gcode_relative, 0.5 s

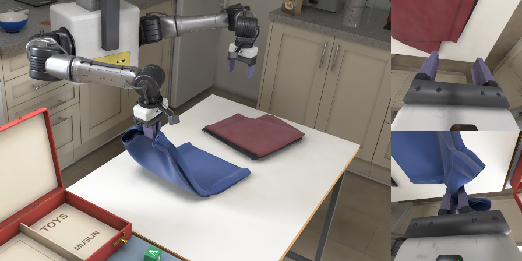R 650 -203 212, -2 11 -99, 23 -97 -11, 10. L 484 330 229, 0 0 -100, -97 -26 0, 71. Base. Camera 1677 -999 969, -63 60 -50, 65 76 8

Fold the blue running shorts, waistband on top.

T1 G91 G1 X-15.2 Y64.3 Z14.7 A-4.5 B-0.9 C0.5 S6.0
